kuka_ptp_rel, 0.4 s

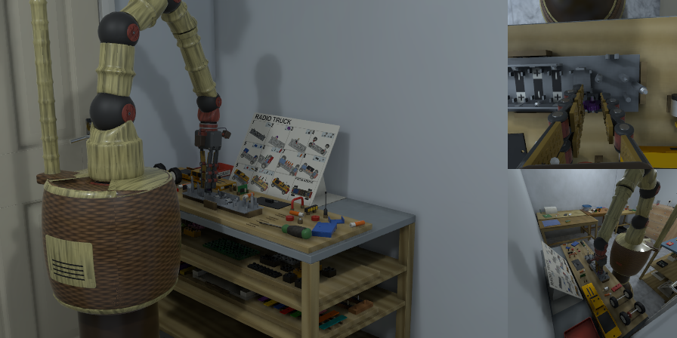R joints 4 11 42 101 -3 34 -163, 462 -37 76, -15 -3 -99, 30 95 -7, 22. Torso joints 253. Camera -1469 -1260 697, 85 46 -25, 47 -88 -1

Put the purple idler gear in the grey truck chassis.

PTP_REL {A1 -0.98, A2 -2.89, A3 2.38, A4 2.83, A5 -4.47, A6 -7.42, A7 5.49}
GRIP(0.0)
